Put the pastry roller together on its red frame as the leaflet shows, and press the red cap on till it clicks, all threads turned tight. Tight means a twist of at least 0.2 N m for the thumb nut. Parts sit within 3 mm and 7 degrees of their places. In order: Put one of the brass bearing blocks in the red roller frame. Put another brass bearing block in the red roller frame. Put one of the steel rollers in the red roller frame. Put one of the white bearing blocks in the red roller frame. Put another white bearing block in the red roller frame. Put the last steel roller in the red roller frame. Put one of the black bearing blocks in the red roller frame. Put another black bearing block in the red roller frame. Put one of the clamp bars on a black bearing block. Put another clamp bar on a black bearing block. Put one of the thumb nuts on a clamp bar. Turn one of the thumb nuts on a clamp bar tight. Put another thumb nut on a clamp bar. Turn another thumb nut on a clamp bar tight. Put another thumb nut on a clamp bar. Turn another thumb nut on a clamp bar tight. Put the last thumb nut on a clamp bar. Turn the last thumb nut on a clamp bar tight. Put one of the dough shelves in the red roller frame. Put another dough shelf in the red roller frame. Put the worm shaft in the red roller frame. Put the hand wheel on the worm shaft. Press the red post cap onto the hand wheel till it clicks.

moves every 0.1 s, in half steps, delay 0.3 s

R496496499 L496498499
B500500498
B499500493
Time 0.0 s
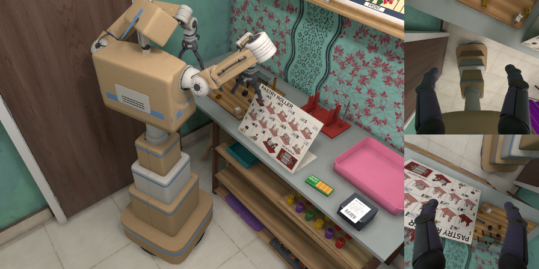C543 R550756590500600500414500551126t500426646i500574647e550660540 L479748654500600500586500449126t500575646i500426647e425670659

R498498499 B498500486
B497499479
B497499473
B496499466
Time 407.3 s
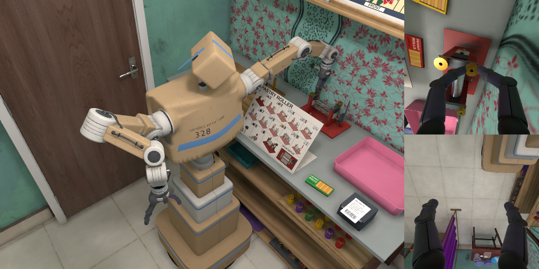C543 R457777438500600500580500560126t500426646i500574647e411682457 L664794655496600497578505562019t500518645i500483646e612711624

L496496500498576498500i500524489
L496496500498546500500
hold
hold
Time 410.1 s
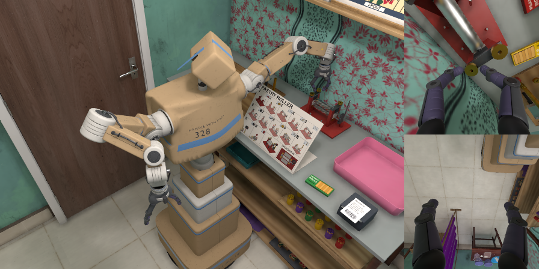C543 R457777438500600500580500560126t500426646i500574647e411681457 L664794655504600501403504478032t500524646i500476646e609709628

L496498500500456500500
hold
hold
L496496502500504500500t500495500i500504500
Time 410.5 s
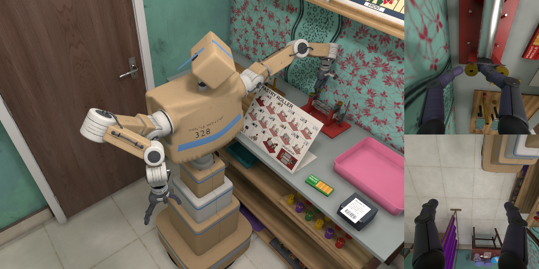C543 R457777438500600500580500560126t500426646i500574647e411681457 L664794655502600503435504424032t500524646i500476646e612713627

L498496502500510500500
L498496500500534500500t500495500i500504500e494488504
L496496500500564500500t500499500i500501500
L496496502500586500500t500492497i500511496
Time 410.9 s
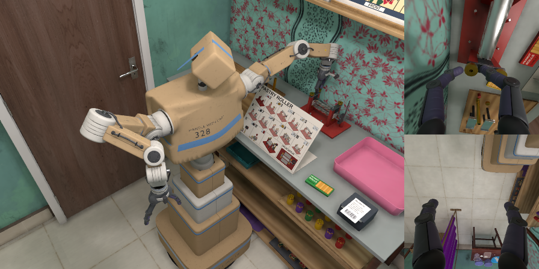C543 R457777438500600500580500560126t500426646i500574647e411681457 L664794655502600503436504423028t500522646i500478646e612713627

L496496502500600498500t500481492i500527488
L498496502500606498500t500472485i500539478
L498496500500608500500t500472485i500538477
L498494500500610500500t500472486i500537479
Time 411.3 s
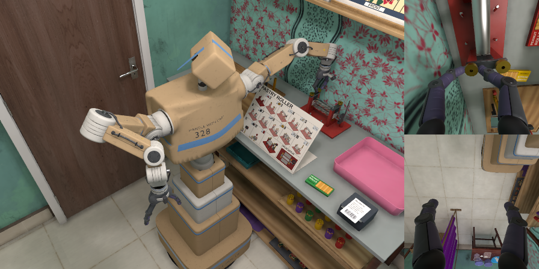C543 R457777438500600500580500560126t500426646i500574647e411681457 L664794655503600502410504456023t500519646i500480646e610710628

L498494500500610500500t500474487i500536480
L498494500500608500500
L498494500500610500500
L498494500498608500500t500475488i500535481
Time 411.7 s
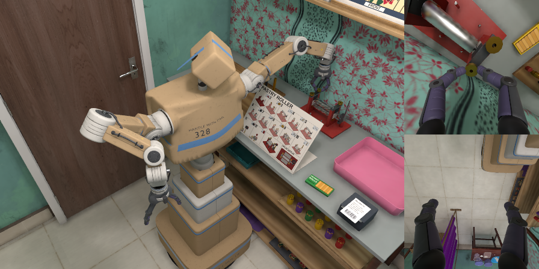C543 R457777438500600500580500560126t500426646i500574647e411681457 L664794655504600499410504543019t500517645i500482645e609707627

L496494500498608498500i500534482
L496496500500608498500
L496496500500606500500
L496494498500606500500
